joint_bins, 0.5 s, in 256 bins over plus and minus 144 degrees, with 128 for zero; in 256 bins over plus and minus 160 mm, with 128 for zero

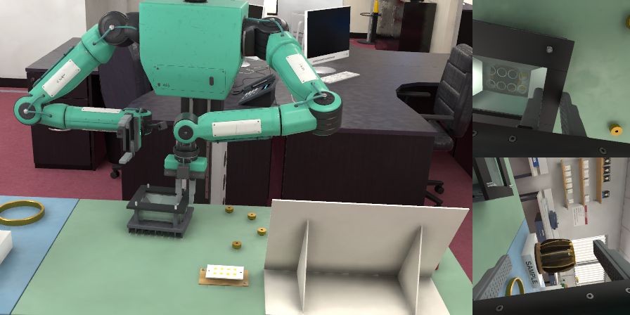R joints 14 48 -97 138 -81 -95 1, 319 -168 180, 100 0 0, 0 0 100, 110. L joints 69 29 -93 108 -112 83 82, 482 62 89, 0 -1 -100, -1 100 -1, 23. Torso joints 779. Base. Camera 2004 375 805, -93 -11 -35, -13 99 4

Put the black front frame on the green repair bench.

128 128 128 128 128 128 128 255 132 127 131 126 133 131 126 1 128 128 128 128
